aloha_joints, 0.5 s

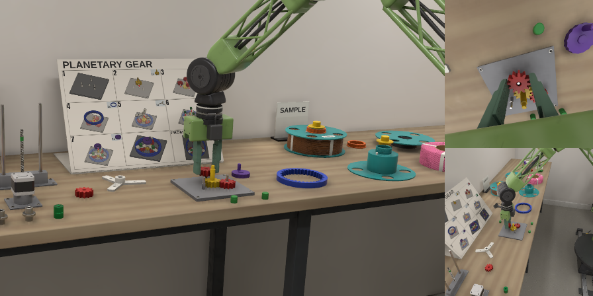R joints 6 45 90 0 45 31, 933 -86 30, 0 0 -100, -60 -80 0, 38. Torso joints 523. Base. Camera 183 1369 521, 42 -87 -25, -89 -45 6
[0.098, 0.779, 1.571, -0.003, 0.793, 0.542, 0.37, 0.523, 0.000, 0.000, 0.000]

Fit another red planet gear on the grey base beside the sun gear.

[0.098, 0.797, 1.580, -0.003, 0.765, 0.542, 0.00, 0.523, 0.000, 0.000, 0.000]
